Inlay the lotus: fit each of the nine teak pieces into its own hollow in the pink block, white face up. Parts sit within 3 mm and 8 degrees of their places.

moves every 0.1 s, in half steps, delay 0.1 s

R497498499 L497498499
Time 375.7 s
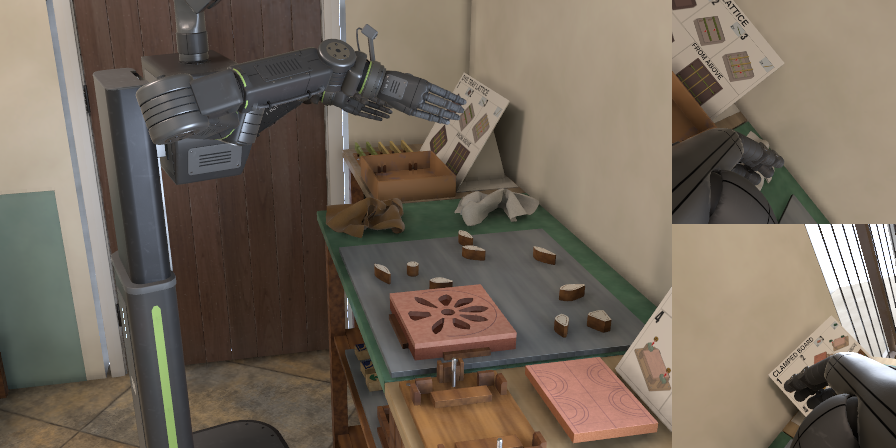C523 R546584600572542555559505419081t513490603i518589604m503590605r489590602l476588586e436576557 L525624751569515429436467431081t513510603i518411604m503411605r489410602l476412586e418651781

B499498505
B498494517
L497498499 B496488534
B495482550
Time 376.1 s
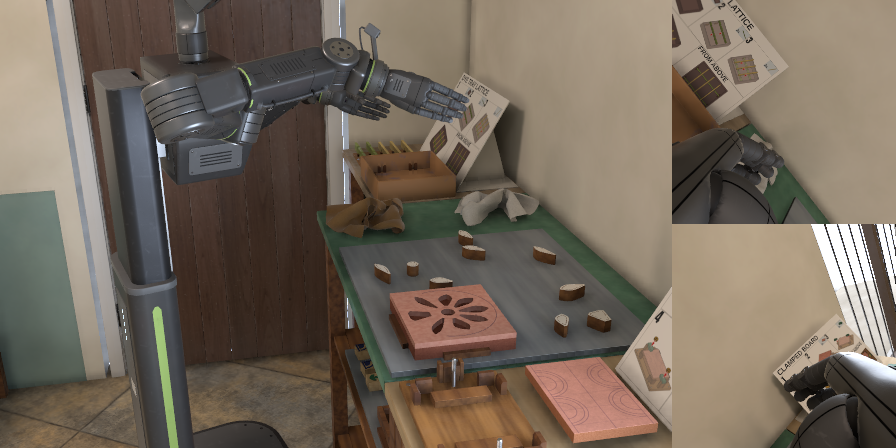C523 R548584603571542557561505421081t513490603i518589604m503590605r489590602l476588586e438576557 L523624753571515431438467429081t513510603i518411604m503411605r489410602l476412586e416651780

B494478562
B494475569
B493474571
B493475569
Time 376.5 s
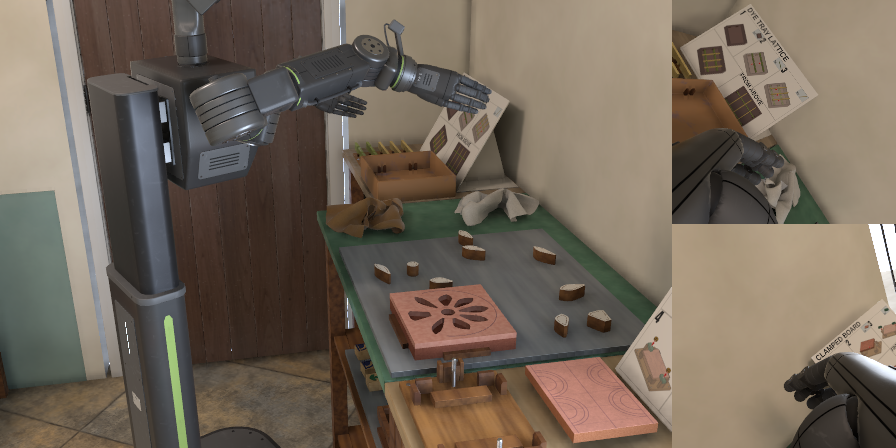C523 R562584620557542571576505435081t513490603i518589604m503590605r489590602l476588586e465576553 L506624762583515447453467418081t513510603i518411604m503411605r489410602l476412586e395651766

B494478561
B495483549
R495498503 B497488533
B498495516
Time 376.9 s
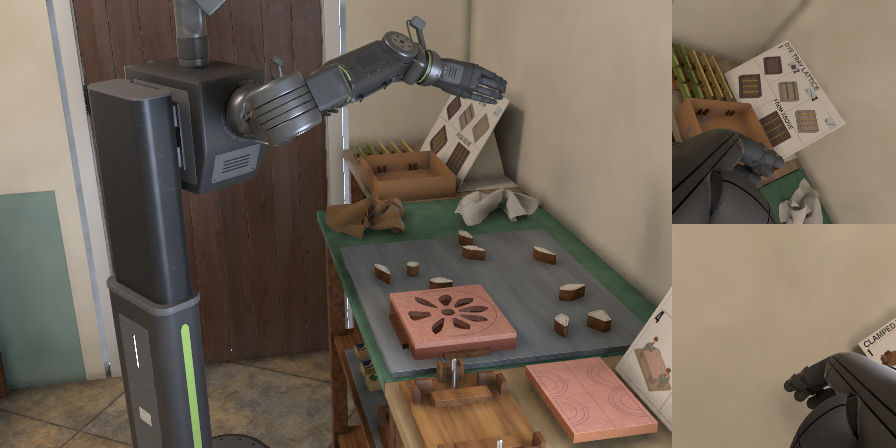C523 R569585633547542578584505446081t513490603i518589604m503590605r489590602l476588586e480576554 L494624766590515459465467412081t513510603i518411604m503411605r489410602l476412586e384651757

hold
hold
hold
hold
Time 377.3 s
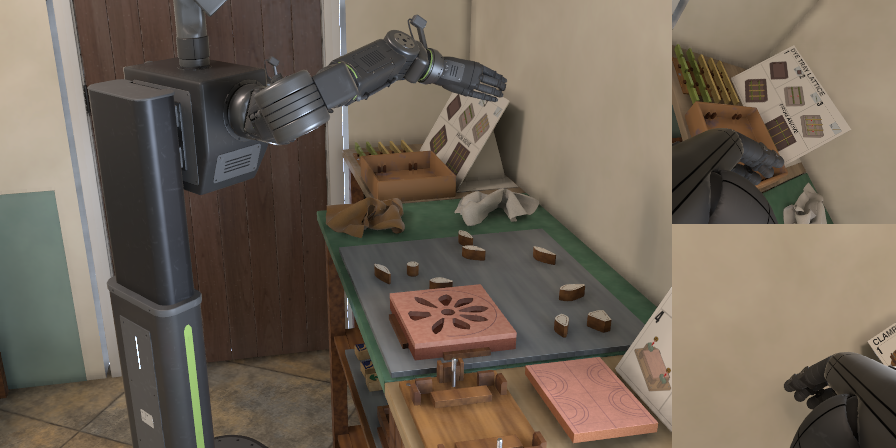C523 R569584636546542578585505448081t513490603i518589604m503590605r489590602l476588586e483576555 L492624768590515460467467412081t513510603i518411604m503411605r489410602l476412586e382651754

hold
hold
Ri499500500m500490501r500495501l500499500
Ri497500500m500463490r500472498l501485506
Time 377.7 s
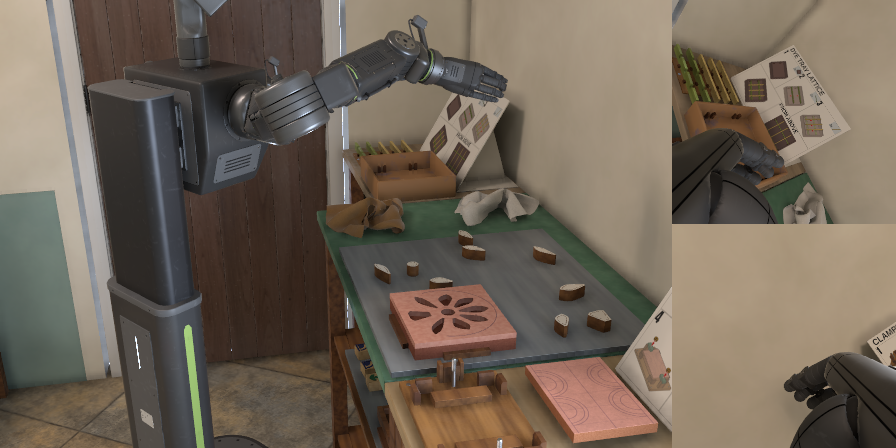C523 R569585635546542578585505448081t513490603i518589604m503588606r489589602l476587586e483576555 L493624767590515460467467412081t513510603i518411604m503411605r489410602l476412586e382651755

Ri496500500m501450470r501448478l504459500
Ri496500500m502461461r502452460l506447479
Rm502482469r501473458l504462462
Rm501496486r501493473l501484465
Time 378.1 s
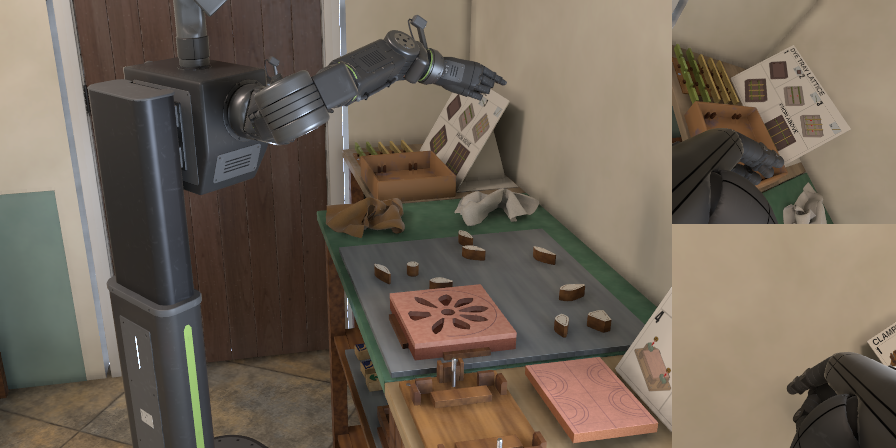C523 R569584636546542578585505448062t513490603i513589604m505539573r491536574l481539579e483576555 L492624767590515460466467412081t513510603i518411604m503411605r489410602l476412586e382651755

Rm500498494r501499492l500500483
Rm500499496r500500498l501500496
R499498506504498502500t500505501i500495501m500500497r500500498l501500497
R501500516515496509500t500510501i500489501
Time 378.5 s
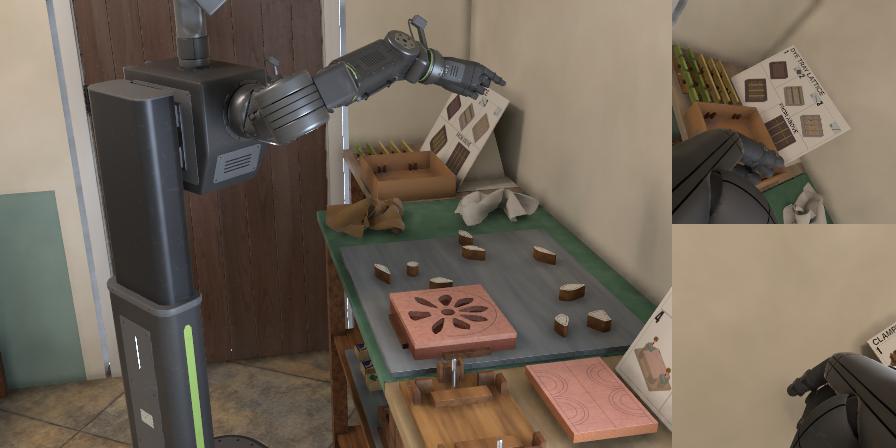C523 R569584636546542578585505448060t513490603i513587604m505536563r492534558l482533553e483576555 L492624767590515460467467412081t513510603i518411604m503411605r489410602l476412586e382651755

R507502533532492520500t500512501i500488501
R517502556553488534500t500513500i500492499
R525500572571484547500t500512500i500492499
R531494580585482554500t500512500i500490500
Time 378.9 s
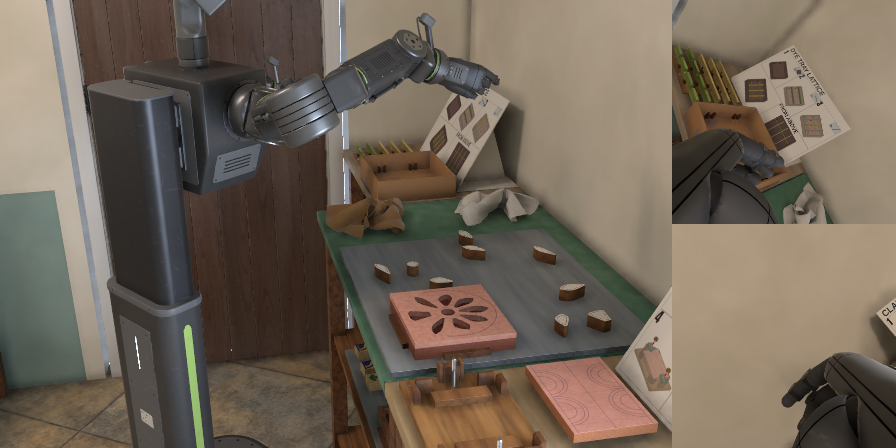C523 R570585641538532587586523454039t513504604i513574605m505537562r492534556l482533550e487578555 L492624767590515460467467412081t513510603i518411604m503411605r489410602l476412586e382651755

R535488580591482560500t500508500
R540480576595486562500t500510499i500490499m500500499r500500499l500500499
R544476572594490563500t500499500i500499500m500499500l500501500
R549474564595492565500t500502500i500497500m500500501l500501500
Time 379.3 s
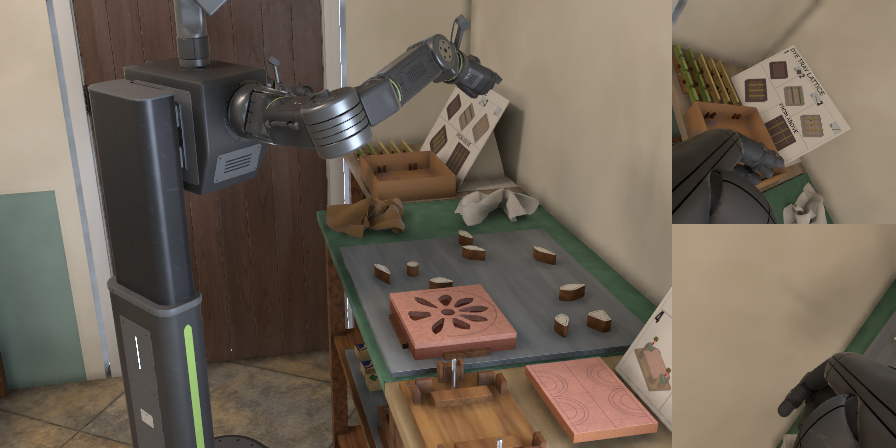C523 R577582655525493597571569487021t513516604i513562605m505537562r492534555l482533550e503585559 L493624767590515460467467412081t513510603i518411604m503411605r489410602l476412586e382651755

R556474557593496566500t500506499i500492499m500500501
R563478550591500567500t502525494i503475493m500500498r500501498l500500498
R571480542591502567500t500502500i500501500m500500499r500500501l500499500
R578486535591506570500i499508501r500500501
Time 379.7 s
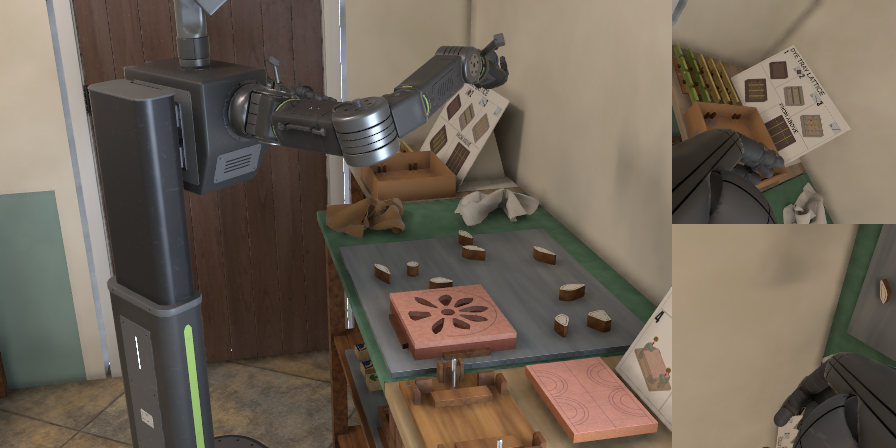C523 R585577663530461587547586522002t514527602i514548602m505536562r492534554l482533549e512589563 L493624767590515460467467412081t513510603i518411604m503411605r489410602l476412586e382651755

R583496529589508571500t499488503i498514503m500500501l500500501
R591506522587512572500
R585514517579514566500
R569518510561512553500
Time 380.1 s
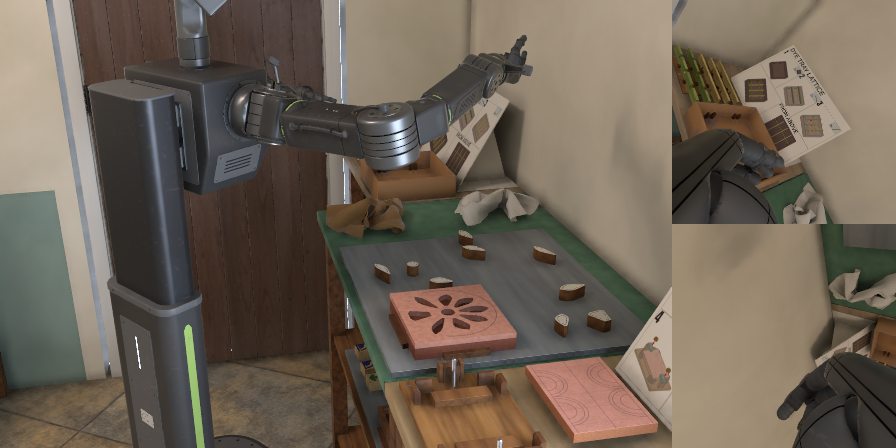C523 R599576667552441562517578560019t513518605i513561605m505536562r492534556l482533550e521593570 L493624767590515460467467412081t513510603i518411604m503411605r489410602l476412586e382651755

R550518503545510540500
R536516500531508530500e518494520 Le498500501
R531514499526508526500e515494519
R530516502525508524500e515498519
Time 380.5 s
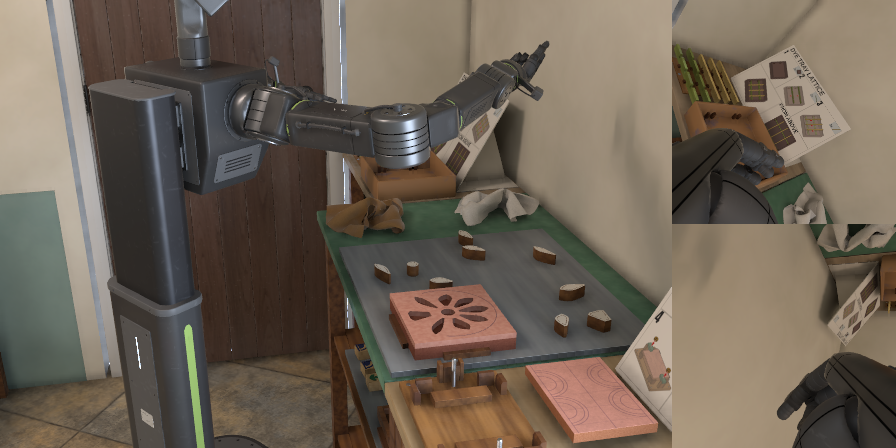C523 R608579668568441544505563577019t513517605i513561605m505536562r492534556l482533550e526594575 L493624767590515460467467412081t513510603i518411604m503411605r489410602l476412586e382651755

R532516501525508524500
R534522502527510527500
R539530498532512531500e522546526
R543538500536512536500e522558531 Le504508502
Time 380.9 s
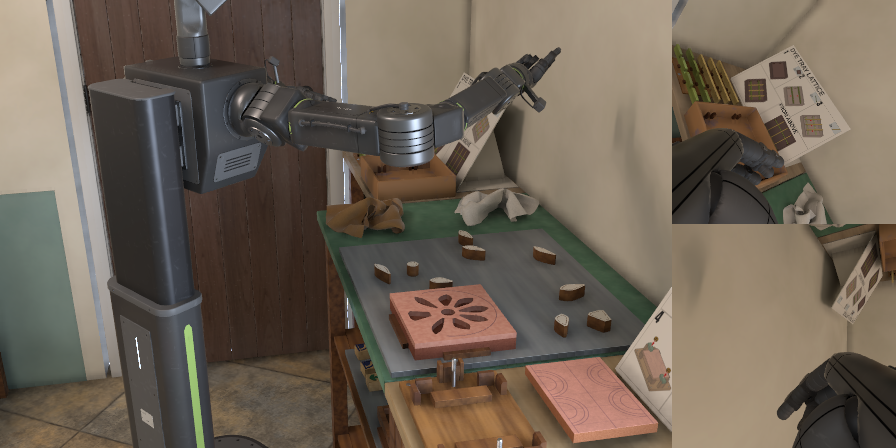C523 R614581668577446533500552585019t513517605i513561605m505536562r492534556l482533550e529595578 L493624767590515460467467412081t513510603i518411604m503411605r489410602l476412586e381650754

R546544501538514540500e522562534
R554562503544518550500
R566584502555524562500
R571612506562530574500
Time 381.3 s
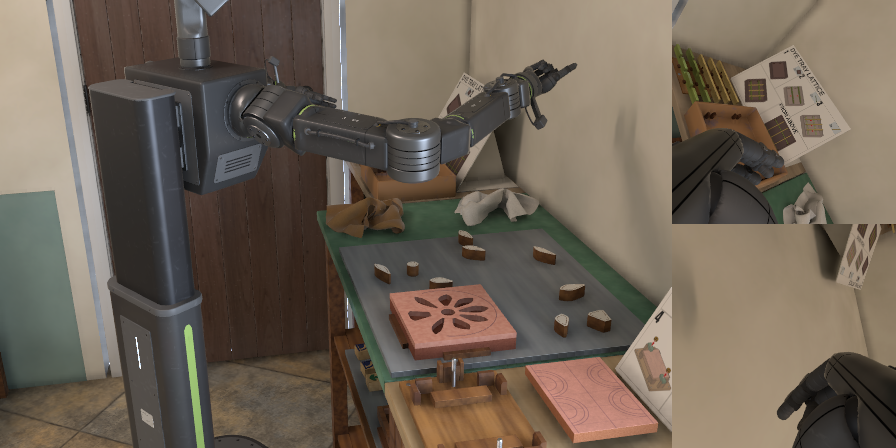C523 R622589667590459516498533594019t513517605i513561605m505536562r492534556l482533550e532603583 L493624767590515460467467412081t513510603i518411604m503411605r489410602l476412586e382651755

R569632510567534581500
R556652513566538583500
R544664517563542583500
R526672519559544583500
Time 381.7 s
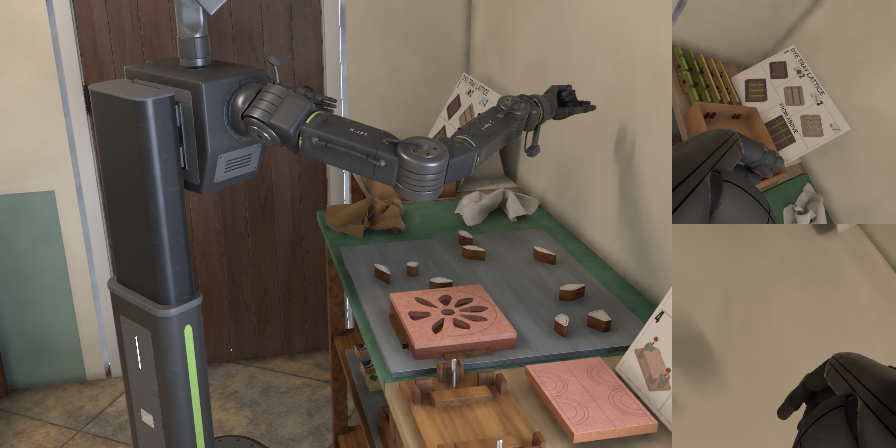C523 R634610668600498492508500600019t513517605i513561605m505536562r492534556l482533550e536615593 L493624767590515460467467412081t513510603i518411604m503411605r489410602l476412586e382651754

R511678521555544584500
R494678523549546583500
R477678527543546581500
R460676531540546579500
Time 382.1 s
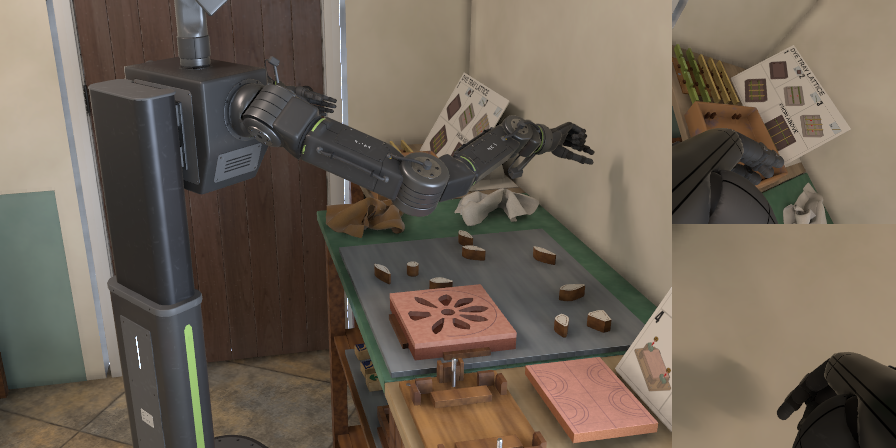C523 R636639670586545476535481592019t513517605i513561605m505536562r492534556l482533550e537627606 L493624767590515460467467412081t513510603i518411604m503411605r489410602l476412586e382651754

R447672532534546578500
R432660535530546576500
R422646534526546574500
R424622533520540563500
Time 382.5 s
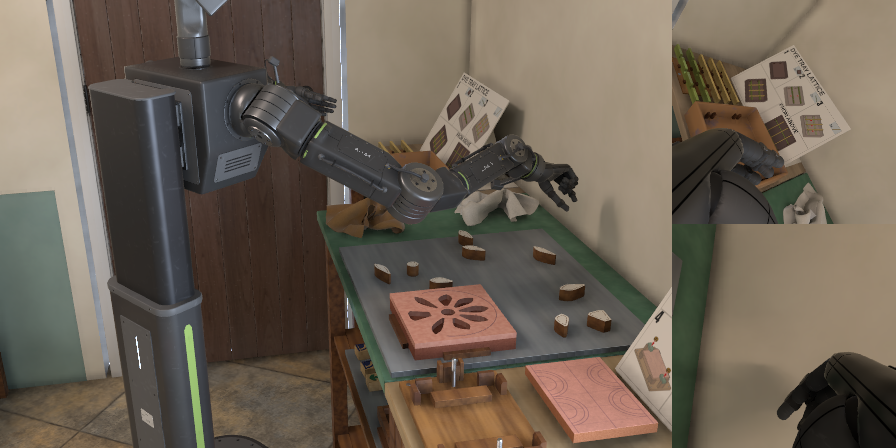C523 R628667675553579470563486576019t513517605i513561605m505536562r492534556l482533550e536635617 L493624767590515460467467412081t513510603i518411604m503411605r489410602l476412586e382651754

R435600525513530549500
R454566518506520532500
R474536507504510517500
R488514503
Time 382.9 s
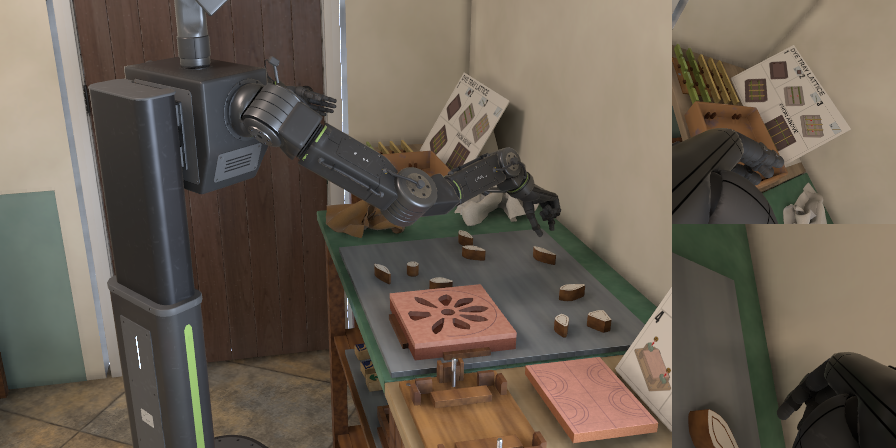C523 R617683679526592470577500564019t513517605i513561605m505536562r492534556l482533550e533641626 L492624767590515460467467412081t513510603i518411604m503411605r489410602l476412586e382651754

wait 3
R497498499
hold
R497514499
R498532497
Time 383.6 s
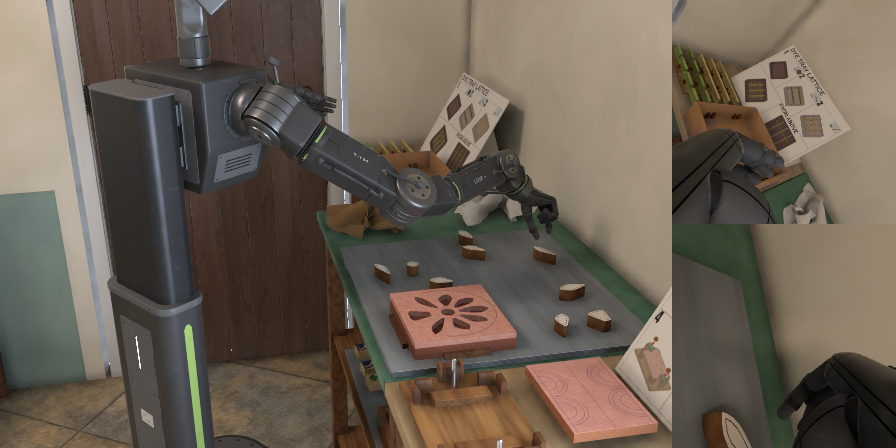C523 R617684679524592470577500564019t513517605i513561605m505536562r492534556l482533550e533641626 L492624767590515460467467412081t513510603i518411604m503411605r489410602l476412586e382651754

R499550496
R499556496
R501550497
R499540498
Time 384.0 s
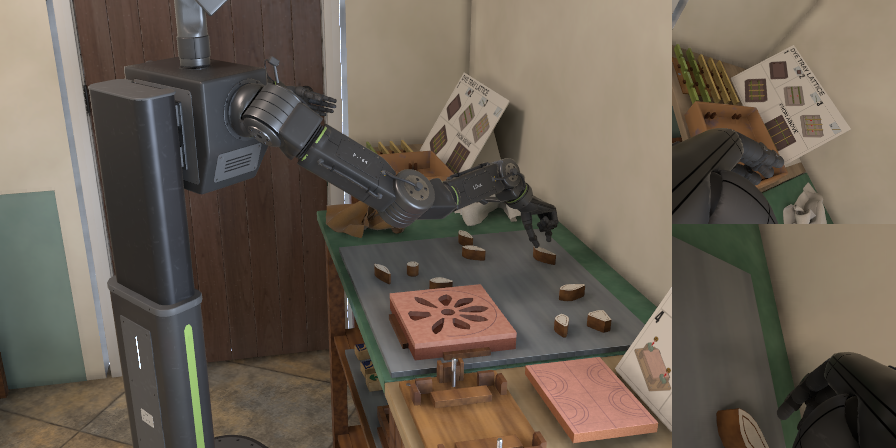C523 R617690678524592470577500564019t513517605i513561605m505536562r492534556l482533550e532642628 L492624767590515460467467412081t513510603i518411604m503411605r489410602l476412586e382651754

R497524499
hold
hold
hold
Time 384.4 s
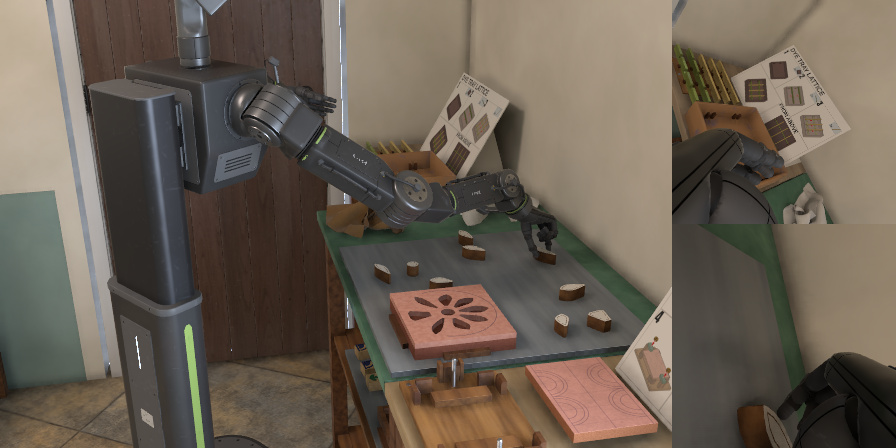C523 R617695678524592470577500564019t513517605i513561605m505536562r492534556l482533550e531643629 L492624767590515460467467412081t513510603i518411604m503411605r489410602l476412586e382651754

hold
hold
hold
R496496498
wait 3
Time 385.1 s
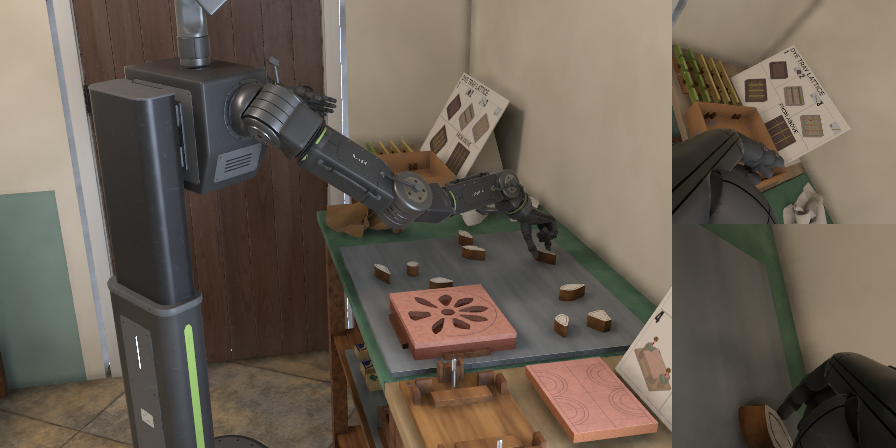C523 R617695678524592470577500564019t513517605i513561605m505536562r492534556l482533550e531643629 L492624767590515460466467412081t513510603i518411604m503411605r489410602l476412586e382651754

R497498499t500503500i500499500
Rt500509500i500493500
Rt500512500i500489500
Rt500506500i501489500
Rt500505500i500495500
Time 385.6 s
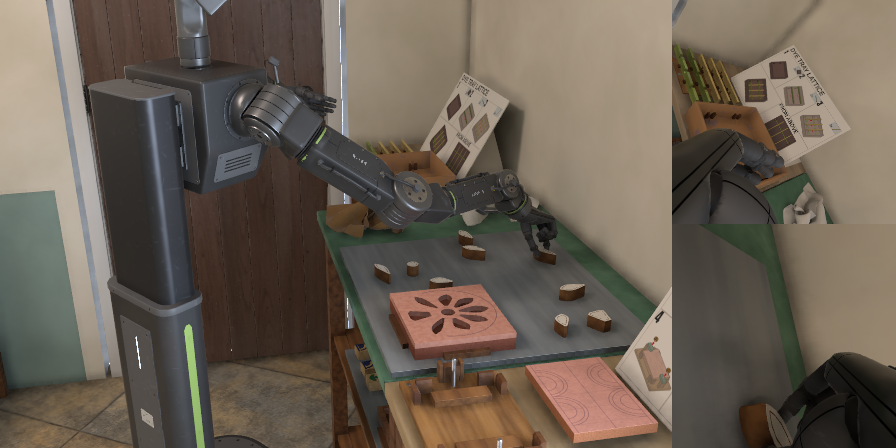C523 R617695678524592470577500564008t513525605i513555606m505536562r492534556l482533550e531643629 L492624767590515460467467412081t513510603i518411604m503411605r489410602l476412586e382651754

Rt500504499i500497499
Rt501510497i501493497m500500498r500500498l501500499
Rt501513495i502489496m500500497l501500498
R497496499t501512496r500500497
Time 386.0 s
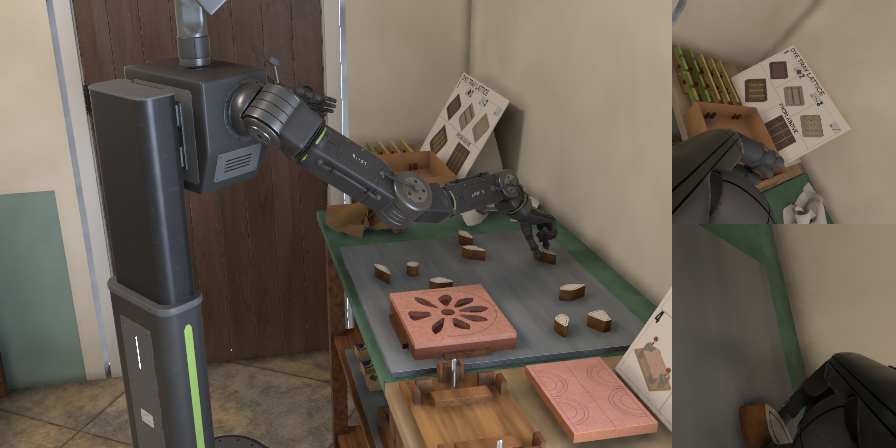C523 R617695678524592470577500564007t513526605i513554605m505536561r492534555l482533549e531643629 L492624767590515460466467412081t513510603i518411604m503411605r489410602l476412586e382651754

R497478499t501512496i502488496m500500497l500500498
R496454498m500500497r500500498l500500498
R484430487r500500498
R464416471
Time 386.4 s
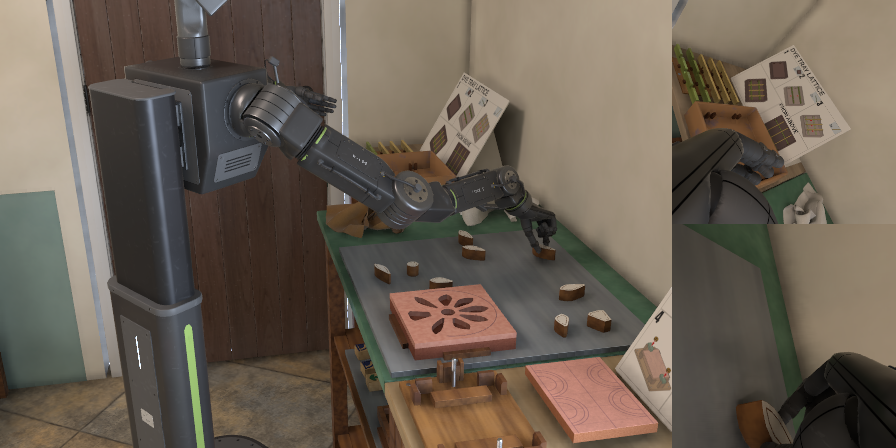C523 R617690678525592471577500564006t513527604i513553605m505537557r492534552l482533547e532643627 L492624767590515460466467412081t513510603i518411604m503411605r489410602l476412586e382651754

R433422441501500502500m500500497r500500498l500501498e492494386
R397440412502500503500
R370460389
R356476377502498503500m500501498r500501498l500501498
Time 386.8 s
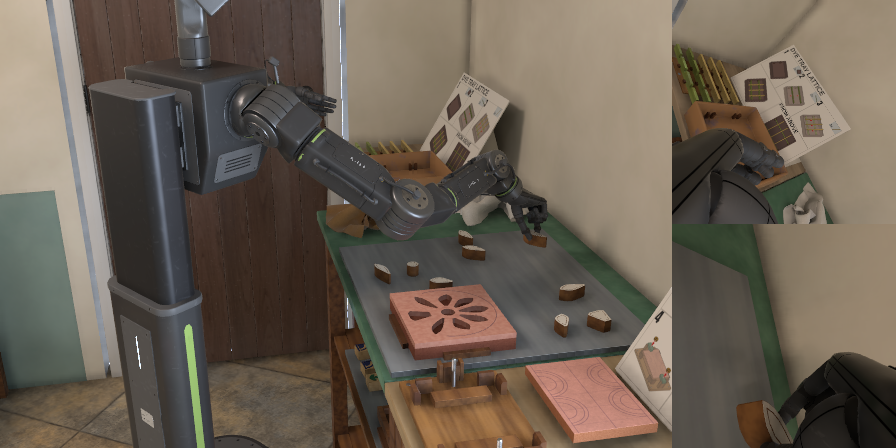C523 R607681669525593471577499564006t513527604i513553605m506537555r492534550l482534545e531642613 L492624767590515460466467412081t513510603i518411604m503411605r489410602l476412586e382651754

R349484374503498505500
R345490379e421436334
R343494380502496506500e395456356
R343496380502498506500r500501499l500500499e363486374
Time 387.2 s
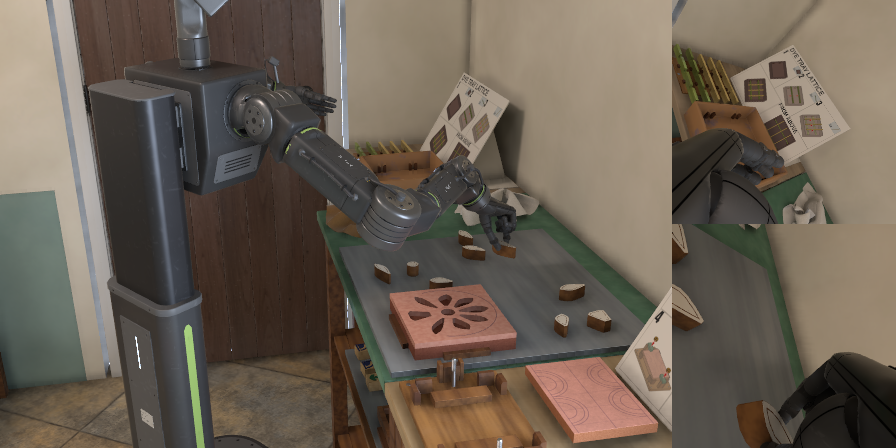C523 R585679650524593474577498564006t513527604i513553605m506538553r492534548l482535543e522635584 L492624767590515460466467412081t513510603i518411604m503411605r489410602l476412586e382651755

R346496373502498506500
R348496370e306506404
R351496366499500503500e274520432
R355498368e250528464
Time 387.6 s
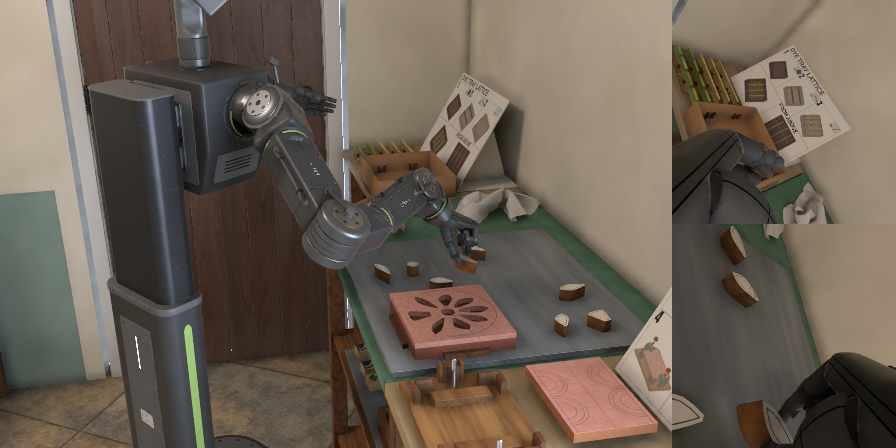C523 R562679633522595477575499566006t513527604i513553605m506538553r492535547l482535543e498634566 L492624767590515460466467412081t513510603i518411604m503411605r489410602l476412586e382651755

R375502385498500501500e270526495
R401508410e312518515
R436516442e375516524
R465524468498502501500e425520527
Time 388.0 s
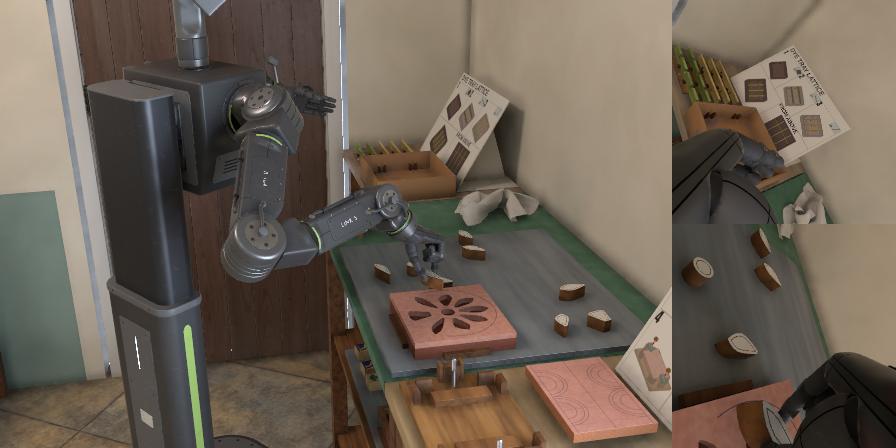C523 R543679616522595477575499566006t513527604i513553605m506538553r492535547l482535543e463638562 L492624767590515460466467412081t513510603i518411604m503411605r489410602l476412586e382651755

R486526485e460526526
R496522493e478528524
R498514497e488522518
Re493512512
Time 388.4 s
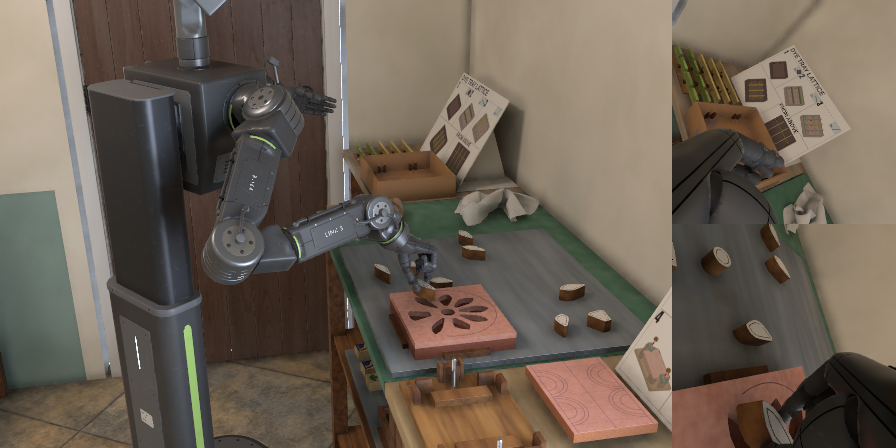C523 R541683613521595476575500566006t513527604i513553605m506538553r492535547l482535543e454641565 L492624767590515460467467412081t513510603i518411604m503411605r489410602l476412586e382651754

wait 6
R500500500
hold
hold
hold
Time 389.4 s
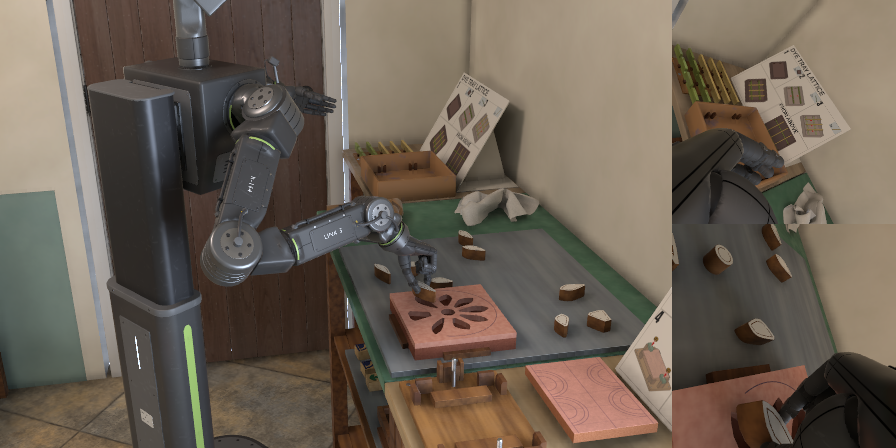C523 R541684613521595476576500566006t513527604i513553605m506538553r492535547l482535543e453643567 L492624767590515460466467412081t513510603i518411604m503411605r489410602l476412586e382651754

R501504494503502501500e493508507
R503508491507506500500e488514515
R503508491e488514515
hold
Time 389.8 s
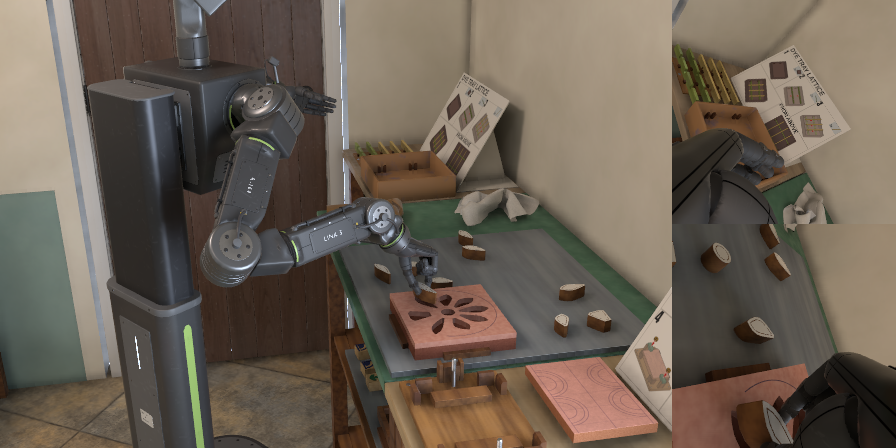C523 R541685612520595478577499564006t513527604i513553605m506538553r492535547l482535543e452644568 L492624767590515460466467412081t513510603i518411604m503411605r489410602l476412586e382651754

hold
hold
hold
R499500498e498506504
R501500497e497512509
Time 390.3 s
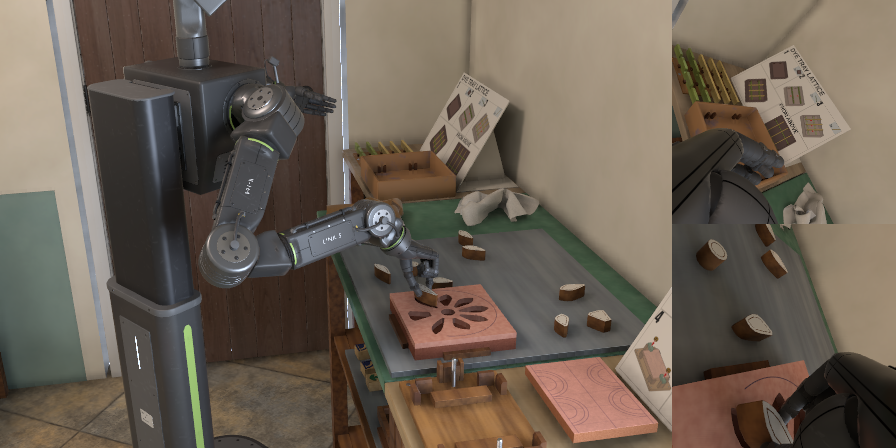C523 R541685612520596478577498564006t513527604i513553605m506538553r492535547l482535543e451645569 L492624767590515460466467412081t513510603i518411604m503411605r489410602l476412586e382651754

R501504497e494518516
R499506498e493520522
R501508497e494514516
R501508497e497508509
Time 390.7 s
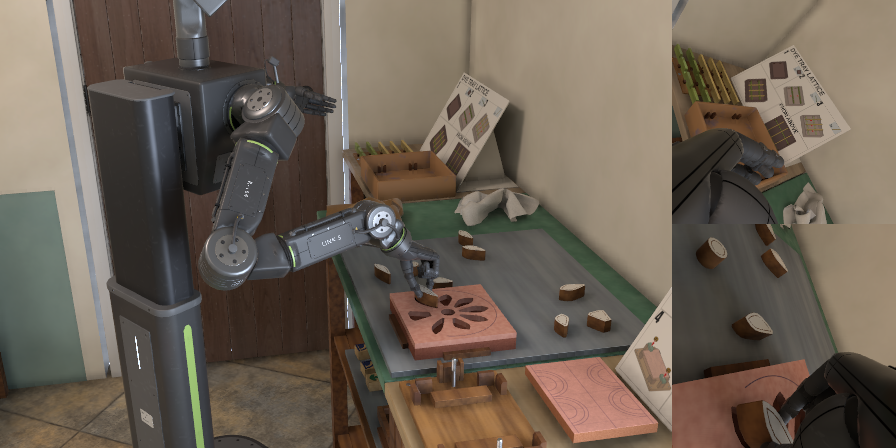C523 R542686612520596478577498564006t513527604i513553605m506538553r492535547l482535543e450647571 L492624767590515460466467412081t513510603i518411604m503411605r489410602l476412586e382651755

R501508497496498498500e495506508
R497510499495498496500
R497512502491500494500
R495512503490500492500
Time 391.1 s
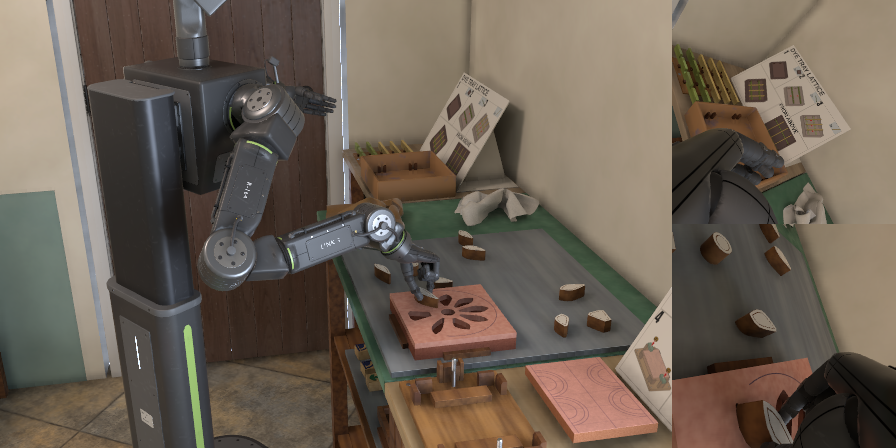C523 R542687612521595477577498564006t513527604i513553605m506538553r492535547l482535543e450648572 L492624767590515460467467412081t513510603i518411604m503411605r489410602l476412586e382651754

R497510502
hold
hold
hold
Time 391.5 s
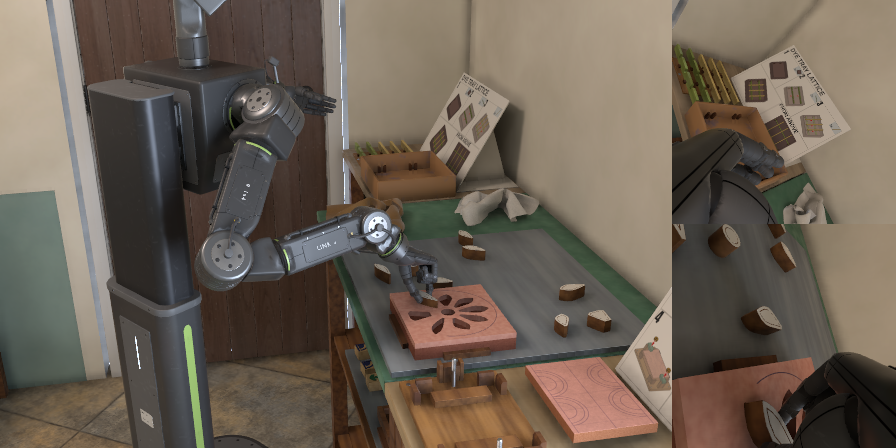C523 R541689612524593473577499564006t513527604i513553605m506538553r492535547l482535543e448650575 L492624767590515460466467412081t513510603i518411604m503411605r489410602l476412586e382651754

hold
Rt502509498i501491498
Rt500503499i500497499
Rt500499500i500501500
Rt500499500i500501500
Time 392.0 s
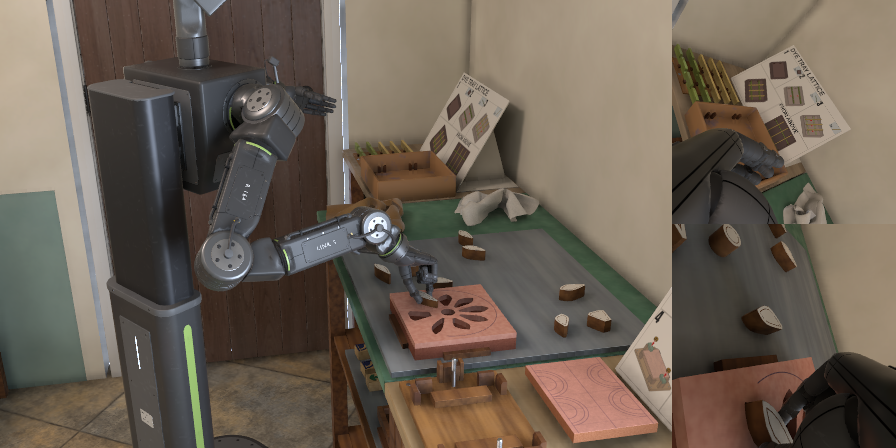C523 R541689612524593473577499564008t513525604i513554605m506538553r492535547l482535543e448650575 L492624767590515460466467412081t513510603i518411604m503411605r489410602l476412586e382651754

Rt500498500i500502500
Rt500498500i500502500
Rt500494500i500506500m500500501r500500501l500500501
Rt500493500m500499505r500500503
Rm500498506r500499503l500499503
Ri500502500m500499506r500499506l501498505
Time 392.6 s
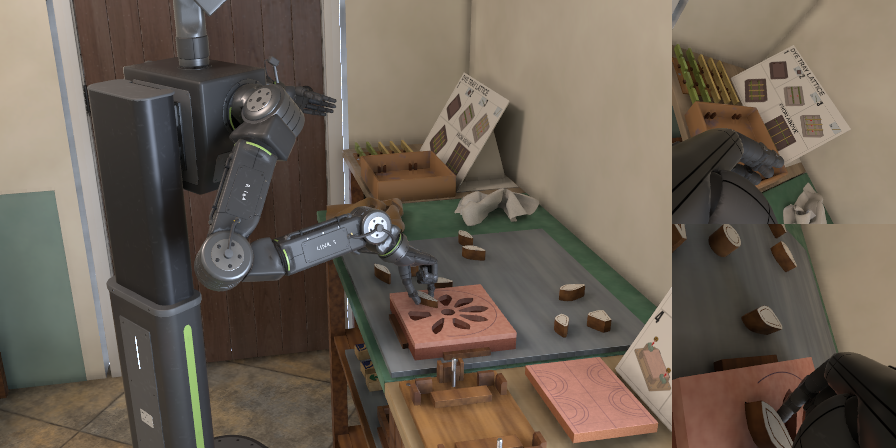C523 R541689612524593473577499564016t513520605i513560605m506537554r492535548l481535543e448650575 L492624767590515460466467412081t513510603i518411604m503411605r489410602l476412586e382651754

Rm500500505
Rl500500503
R499496498l500500501
R499478498r500500501l500500501
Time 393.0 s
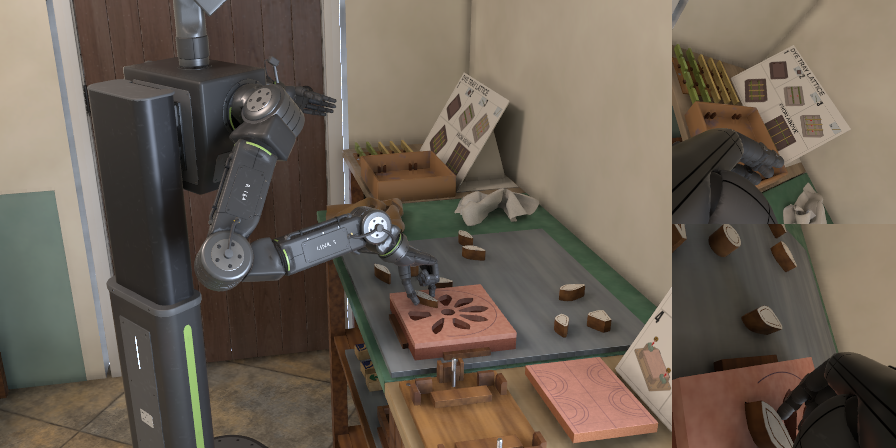C523 R541689612524593473577499564019t513517604i513562605m506536562r492534554l482533548e448650575 L492624767590515460466467412081t513510603i518411604m503411605r489410602l476412586e382651754

R499460503503502501500l500500501
R500450522509506506500l500500501
R504454550519512514500l500500501
R508464597536522526500e582550528
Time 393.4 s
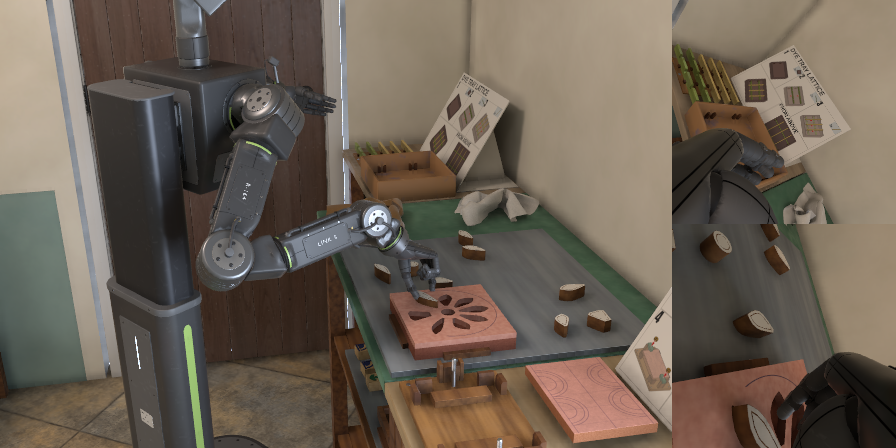C523 R541684613522594475578498563019t513517604i513562605m506536562r492534555l482533549e451650574 L492624767590515460466467412081t513510603i518411604m503411605r489410602l476412586e382651754

R513476642553530537500e616552527
R514490672564538544500e632542524
R513500678569540544500e630524520
R509514654562536536500e602510514
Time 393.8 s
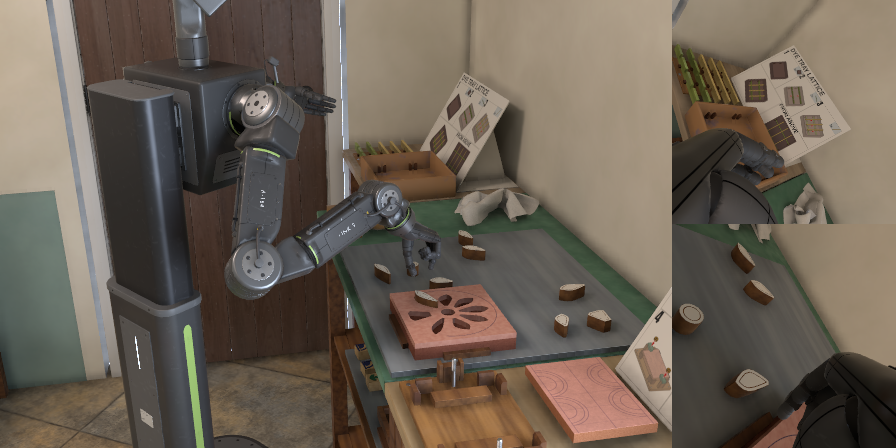C523 R543681631506600495585498552019t513517604i513562605m506536562r492534555l482533550e463656577 L492624767590515460467467412081t513510603i518411604m503411605r489410602l476412586e382651754

R505520618550528525500e563510516
R502520573533518514500
hold
hold
